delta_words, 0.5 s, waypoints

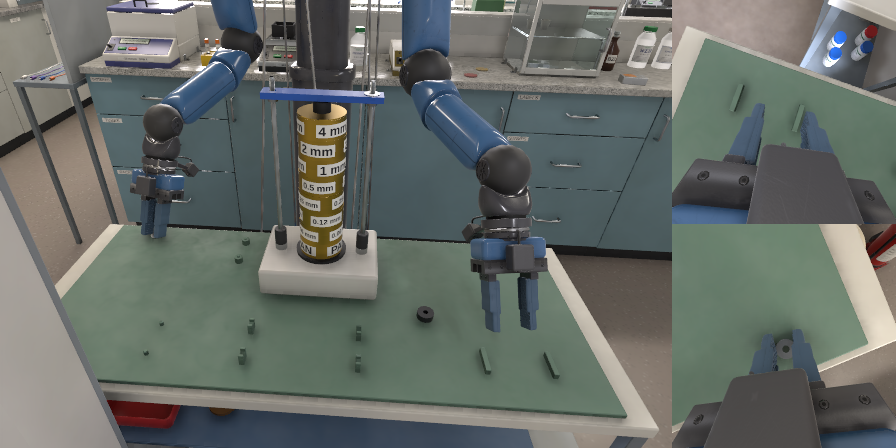R -372 522 745, -13 91 -40, -95 0 32, 21. L 268 464 446, 6 82 -57, -100 0 -10, 44. Base. Camera 547, 1 56 83, 100 -2 0

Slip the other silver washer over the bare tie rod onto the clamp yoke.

R right 32 up 91 near 78 tipnear 4 ccw 6 tipleft 1 close 21 L right 8 away 66 open 4 B500500500
